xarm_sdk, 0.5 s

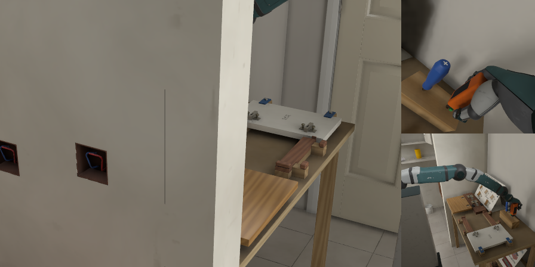R 58 -774 158, 0 -7 -100, -2 -100 7, 64, tips 15 7 124, 24 86 125, 6 87 125. Base. Camera 1769 135 825, -81 -43 -41, -48 88 2
arm.set_servo_cartesian([57.8, -773.6, 157.7, 176.0, 0.1, -1.2])
arm.set_gripper_position(567)
arm.move_thumb(15.1, 7.4, 124.4)
arm.move_index(23.7, 86.4, 125.3)
arm.move_middle(6.2, 86.5, 125.1)
base.move(0.0, 0.0, 0.0)

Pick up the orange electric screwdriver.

arm.set_servo_cartesian([57.7, -773.8, 157.8, 176.0, 0.0, -1.1])
arm.set_gripper_position(459)
arm.move_thumb(15.2, 13.7, 124.4)
arm.move_index(23.7, 79.1, 125.3)
arm.move_middle(6.2, 79.3, 125.1)
